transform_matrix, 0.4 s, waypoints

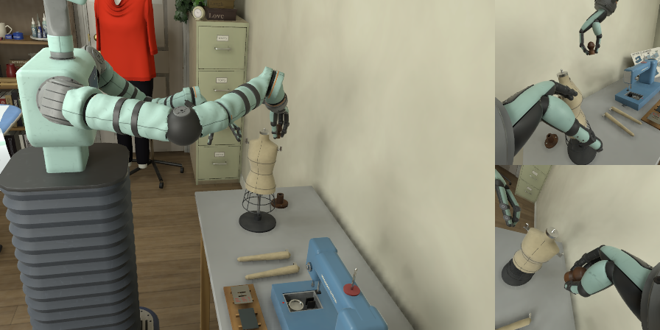R 612 -154 406, 0 -1 -100, 71 70 0, 14, tips 13 24 105, 18 54 105, 3 49 106. L 474 5 324, 2 -63 -77, -95 23 -22, 81, tips 12 11 103, 18 -89 104, 3 -90 105. Base. Camera 236 -1281 860, 22 87 -43, 97 -22 6
right matrix: -0.705 0.710 0.005 0.612 0.710 0.705 -0.006 -0.154 -0.007 0.000 -1.000 0.406; gripper: 0.014; thumb: 0.013 0.024 0.105; index: 0.018 0.054 0.105; middle: 0.003 0.049 0.106
left matrix: -0.316 -0.948 0.024 0.474 -0.739 0.230 -0.633 0.005 0.595 -0.218 -0.774 0.324; gripper: 0.081; thumb: 0.012 0.011 0.103; index: 0.018 -0.089 0.104; middle: 0.003 -0.090 0.105
base: 0.000 0.000 0.000

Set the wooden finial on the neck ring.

right matrix: -0.704 0.710 -0.003 0.612 0.710 0.704 0.000 -0.155 0.002 -0.002 -1.000 0.406; gripper: 0.000; thumb: 0.015 0.033 0.102; index: 0.017 0.048 0.103; middle: 0.003 0.048 0.105
left matrix: -0.166 -0.981 0.103 0.472 -0.610 0.020 -0.792 0.016 0.775 -0.195 -0.601 0.294; thumb: 0.013 0.010 0.103; middle: 0.004 -0.089 0.105
base: 0.000 -0.001 0.000
